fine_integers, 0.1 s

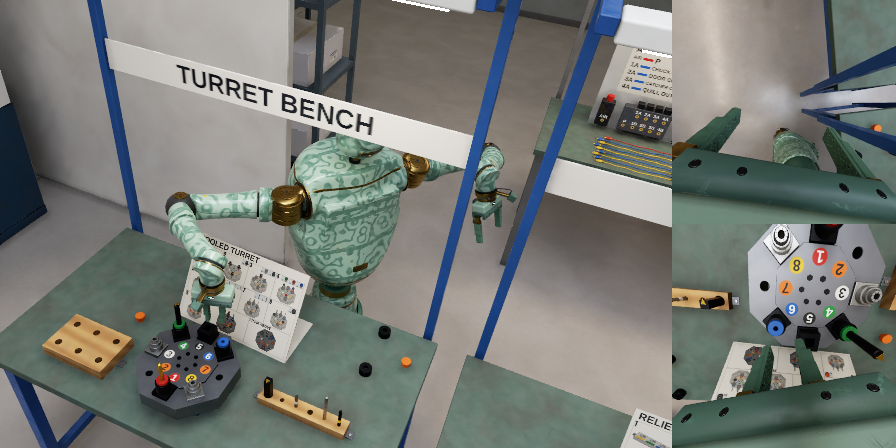R 228 -552 253, -1 -1 -100, -59 -81 1, 30. L 338 367 330, 31 11 -94, 30 -95 -1, 110. Base. Camera 1318 -885 1511, -65 43 -63, 50 86 7
22814,-55227,25320,29807,-9695,-61,2961,33766,36742,32972,-30042,-4566,-5042,11000,0,0,0

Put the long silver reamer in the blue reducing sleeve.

27466,-52137,24428,29906,-9552,57,2961,33805,36754,32992,-30050,-4567,-5034,11000,26,-9,3
